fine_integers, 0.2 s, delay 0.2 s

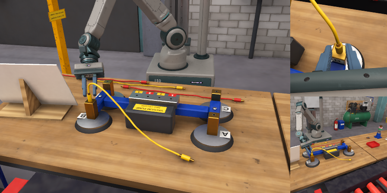R 577 -264 128, 76 21 -61, 26 -96 -1, 26. Base. Camera 1412 135 606, -85 -19 -49, -19 98 -4
57692,-26413,12764,-26913,-3561,-13172,2605,0,0,0

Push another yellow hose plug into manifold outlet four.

53171,-23417,15931,-26456,-326,-11148,4450,2,-1,0
